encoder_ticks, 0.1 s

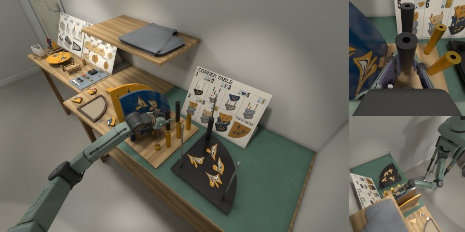R joints -39 63 63 91 -41 -62 -21, 975 -65 874, 79 -25 -56, -31 -95 0, 24. Torso joints 609. Base. Camera 353 -385 1604, 64 30 -71, 42 -91 0
1605,2763,2759,3083,1584,1343,1805,24,609,0,0,2048

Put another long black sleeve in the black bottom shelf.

1614,2790,2738,3085,1565,1316,1802,0,609,0,0,2048
